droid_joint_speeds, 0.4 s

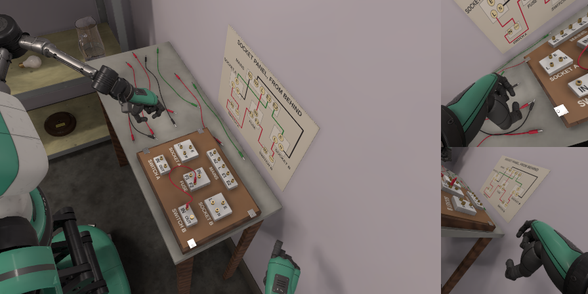R joints 92 79 -87 82 162 -41 -83, 619 -367 67, 41 41 -82, 58 57 58, 37, tips 15 11 113, 15 82 113, 7 44 74, -10 40 66, -21 39 59. L joints 133 71 -113 130 68 -68 69, 500 200 82, -1 -6 -100, -100 -5 1, 6, tips 18 -32 107, 18 -62 108, 6 -44 75, -10 -40 66, -21 -39 60. Torso joints 152. Base. Camera 312 -460 900, 35 46 -82, 87 -48 10

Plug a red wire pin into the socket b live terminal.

[-0.02, -0.02, 0.00, -0.06, 0.05, -0.04, -0.05, 0.62, 0.000, 0.000, 0.000, 0.000, 0.000, 0.000, 0.000, 0.000, 0.000, 0.000, 0.000, 0.000, 0.000, 0.000, 0.000, 0.00, -0.06, 0.01, -0.01, 0.00, -0.02, 0.04, 0.94, 0.000, 0.000, 0.000, 0.000, 0.000, 0.000, 0.000, 0.000, 0.000, 0.000, 0.000, 0.000, 0.000, 0.000, 0.000, 0.000, -0.002, 0.008, 0.002]
